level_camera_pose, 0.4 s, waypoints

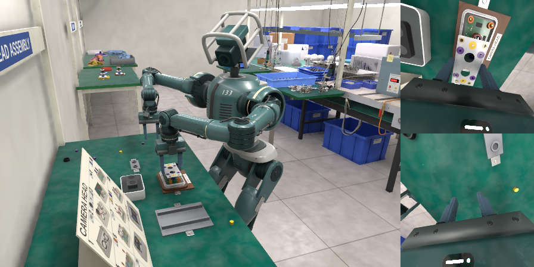R -238 537 1365, 0 100 1, -98 0 -19, 45. L -116 552 1057, 0 100 -1, 95 0 31, 58. Base. Camera 1434, 0 36 93, 100 0 0
R441634591500600501402500481045 L471638514500600499595500531058 B500500500

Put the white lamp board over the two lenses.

L471641523501600500595499531055
